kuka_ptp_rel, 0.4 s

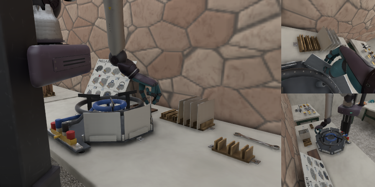R joints 20 60 8 106 79 -44 -22, 479 -215 939, 2 -9 -100, 18 -98 10, 15, tips 15 32 124, 24 61 125, 6 62 125, -10 41 60, -22 40 55. Torso joints 881. Base. Camera -470 -367 1189, 96 20 -22, 20 -98 -2

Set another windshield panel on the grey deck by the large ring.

PTP_REL {A1 0.76, A2 -4.46, A3 0.69, A4 1.03, A5 4.58, A6 -0.06, A7 -4.95}
GRIP(15.2)
SET_ring({ring_x 0.4, ring_y 0.3, ring_z 3.3})
SET_little({little_x 0.4, little_y -1.6, little_z 3.6})
